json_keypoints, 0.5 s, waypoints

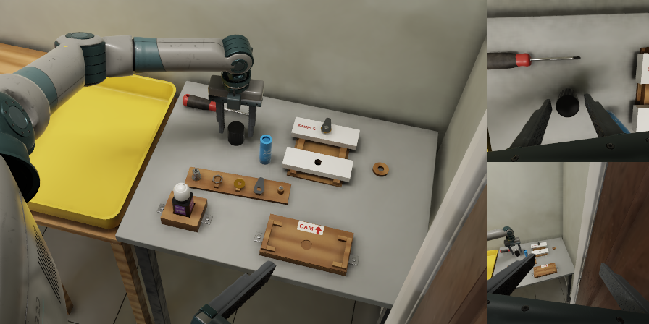R 429 -177 664, 64 56 -52, 62 -78 -9, 128. L 535 596 43, 0 0 -100, 92 -39 0, 65. Base. Camera 287 -406 1260, 16 58 -80, 97 -25 1
{"right": {"points": [352.7, -245.2, 726.6, 383.4, -119.6, 670.4, 474.8, -235.2, 657.0]}, "left": {"points": [535.2, 596.1, 162.8, 574.3, 579.9, 42.7, 496.0, 613.0, 42.8]}, "base": [0.0, 0.0, 0.000]}

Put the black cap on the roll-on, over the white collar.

{"right": {"points": [352.4, -245.3, 726.6, 383.1, -119.7, 670.4, 474.6, -235.2, 657.0]}, "left": {"points": [534.1, 597.1, 162.7, 560.7, 585.5, 42.9, 509.2, 607.5, 42.5]}, "base": [-0.1, 0.1, 0.000]}
